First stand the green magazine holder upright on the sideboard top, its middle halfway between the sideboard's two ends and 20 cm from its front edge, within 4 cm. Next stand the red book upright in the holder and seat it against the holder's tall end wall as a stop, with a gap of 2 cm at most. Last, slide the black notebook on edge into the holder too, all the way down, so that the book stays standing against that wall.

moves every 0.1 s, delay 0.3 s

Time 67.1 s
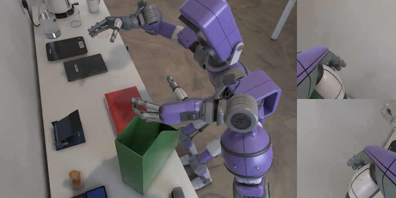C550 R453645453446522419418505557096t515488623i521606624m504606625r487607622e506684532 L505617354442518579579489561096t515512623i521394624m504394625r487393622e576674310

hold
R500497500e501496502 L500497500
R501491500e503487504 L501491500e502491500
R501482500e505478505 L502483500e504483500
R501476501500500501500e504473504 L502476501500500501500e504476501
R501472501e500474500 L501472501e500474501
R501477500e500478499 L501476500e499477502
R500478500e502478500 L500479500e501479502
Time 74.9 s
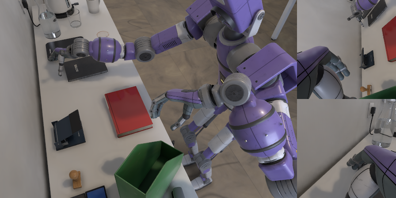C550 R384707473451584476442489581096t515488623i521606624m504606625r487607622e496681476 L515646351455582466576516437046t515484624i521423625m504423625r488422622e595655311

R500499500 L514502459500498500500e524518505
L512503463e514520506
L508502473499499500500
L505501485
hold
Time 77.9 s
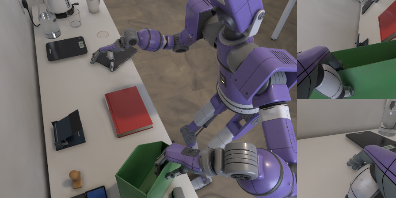C550 R440718487470584455408488539096t515487622i521606624m504606625r488607621e545704521 L515662318458588479574520436001t515463625i521446625m504448626r487448622e606671316

Rt497503500 Li500516493m501510495r501505498
R500501500500500500500t497504500 Lt503473487i503518492m500510495
Rt498504501
Rt500504501 Lr500501499
Rt499504501
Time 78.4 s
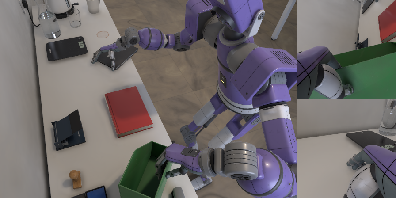C550 R440718488471584454408489538096t514488622i521606624m504606625r488607622e546703522 L515662318458588479574520436000t517460623i520447625m504450625r488452621e606671316

Rt498504500
hold
Rt497503500 Lt501473487
hold
R499497500t498503501 L500497500
R498484498 L500489500
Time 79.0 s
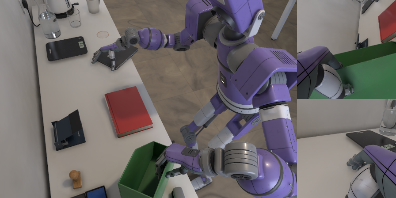C550 R441718488471584454408489538096t514491622i521606624m504606625r488607622e546703522 L515662318458588479574520436000t516460623i520447625m503450625r488451621e606671316

R496470497501498501500t500501501 L500479501
R496461498505491501500t502497501 L499467501t500473487
R496460502510484502500t502496500 L496461506500502500500
R497466506515478504500t502496500 L488466520500504500500e476478493
R498474509516474506500 L480477534501507501500
R499477510516473509500 L475488543501509501500
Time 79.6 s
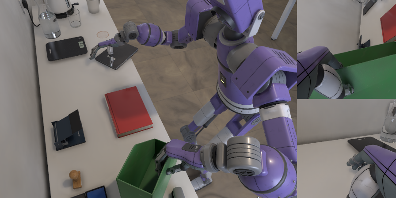C550 R439705487474586456405486529096t514491624i521606624m504606625r488607622e539696528 L514652318458588479574520436000t516460623i520447625m503450625r488451621e603661313

R500477511515473512500 L473495546500510501500
R500477510515473514500 L472499547500510501500
R500478511514473515500e501484511 L472500548500510501500
R500480511513473516500e500491506 L471500548501509501500
R501481510513473517500 L472500547501510501500
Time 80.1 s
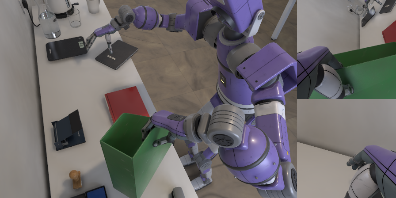C550 R439693491477592469406471484096t515488623i521606624m504606625r488607622e537683539 L504644335456589484566520428000t516460623i520447625m503450625r488451621e587659313

R501481510513474518500 L472499546501510501500t499473488r500502500
R500482510512474519500 L472499547500510501500
R500484510512475519500 L472500547500509501500
R500484511513475520500 L472500548500509501500t499473487r501503499
R500484511514476521500 L472500547501509500500
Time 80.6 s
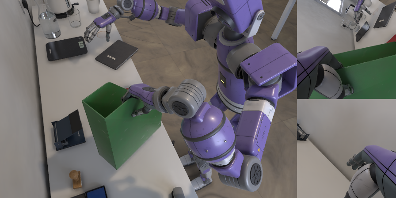C550 R438682497462589477437456436096t515488623i521606624m504606625r488607622e536677542 L489644359454588492552520417000t516461624i520448625m503450625r488451621e564660320

R500484510514478521500 L473499546501510500500
R500484510514478522500 L472500548501510501500
R500486510513478521500 L473500547500509501500
R499486510513479521500 L473500547500509501500
R499486510512481520500 L472499547501509501500
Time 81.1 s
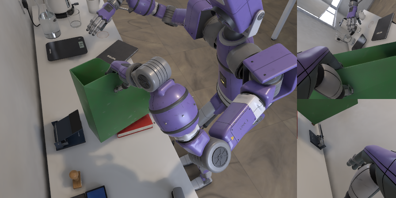C550 R437673503441577475488460409096t515488623i521606624m504606625r488607622e531676541 L473644384454589500537520409000t515461624i520448625m503450625r488450622e544658333

R499489509511484517500 L473499547501509501500
R500491507509486513500 L473499546500509501500
R500493505506490510500 L473500547500510501500
R499495504504493507500 L473500547501510501500e483480542
L474501546501509501500e486473539
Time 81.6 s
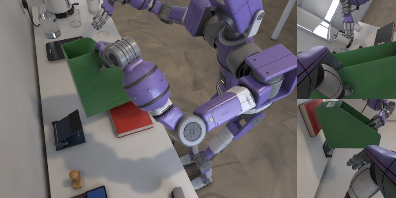C550 R436664508426557464535487407096t515488623i521606624m504606625r488607622e525669540 L457645412455589509520520404000t515461624i520448625m503450625r488450622e527651355

L476504540501507501500e491472533
R501501500 L484513526501505501500e495484520
L492516511e499498505
L497513502e499503498
R500500499 L499505499501500500500
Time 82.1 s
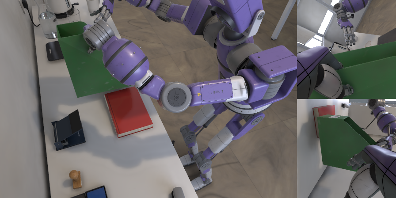C550 R436663509425553460544494410096t515488623i521606624m504606625r488607622e523668540 L443646435456589516504520402000t515461624i520448625m503450625r488450622e520639374

hold
hold
hold
L500509500502497500500
L500518501503495501500e503512485
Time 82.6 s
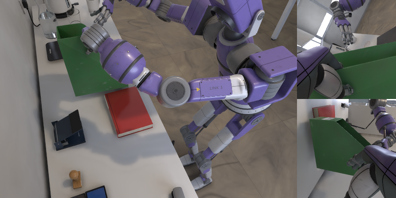C550 R436662509425553460543494410096t515488623i521606624m504606625r488607622e523668540 L442651436456588517503520402000t515461624i520448625m503450625r488450622e520640373

L500523501e503509485
L500520500502499500500e503505489
L501517500e501506494
L501511500
L501506500t498474487r500504498
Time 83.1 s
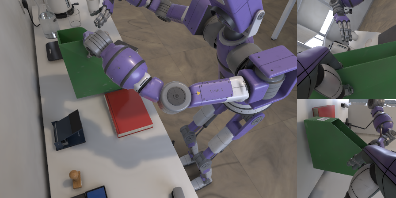C550 R436662509425553460543494410096t515488623i521606624m504606625r488607622e523668540 L442658437455588517507522403000t515461624i520448625m503450625r488450622e522644368

hold
hold
hold
Lt498480491i500514494m501508496r501503499
L500501500t499493498i500505499m501503499r500501500
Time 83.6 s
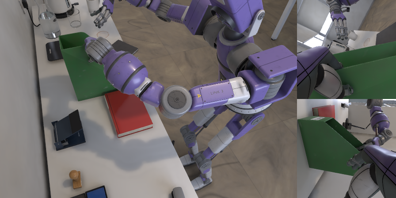C550 R436662509425553460543494410096t515488623i521606624m504606625r488607622e523668540 L442662437455587518507524403000t515461624i520448625m503450625r487451622e522646367

Lt500501500i500499500m500499500r500499500
L501500500499499500500t500501500i499499500m500499500r500498500
L504496501499498501500t500501499i499498499m500498499r500498500
L509490503498497503500t500502500i500498500m500498500r500497500
L517481506497494505500t500505500i500494500m500492500r500493500
